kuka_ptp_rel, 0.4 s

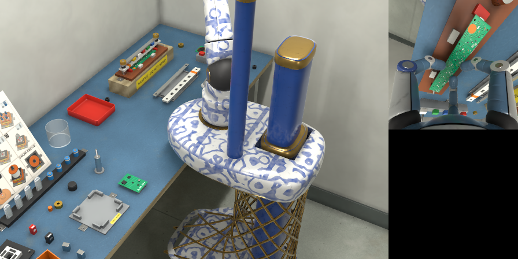R joints 48 36 -18 136 68 18 -129, 224 -280 35, 12 1 -99, 99 0 12, 31, tips 0 -24 132, 20 12 131, -20 12 132. Torso joints 579. Base. Camera -530 1265 1275, 37 -67 -64, -87 -48 0

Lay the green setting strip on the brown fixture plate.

PTP_REL {A1 4.68, A2 0.42, A3 5.10, A4 0.70, A5 6.52, A6 -3.56, A7 -7.53}
GRIP(16.2)
